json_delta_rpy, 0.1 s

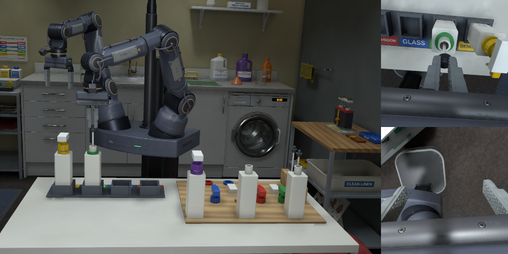R 307 -260 356, 0 0 -100, 0 -100 0, 110. L 535 79 268, 0 0 -100, 49 -87 0, 10. Base. Camera 1867 1034 635, -90 -38 -22, -40 91 5

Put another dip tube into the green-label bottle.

{"left": {"position": {"x": -0.5, "y": -0.3, "z": -13.6}, "grip": 0.00}}
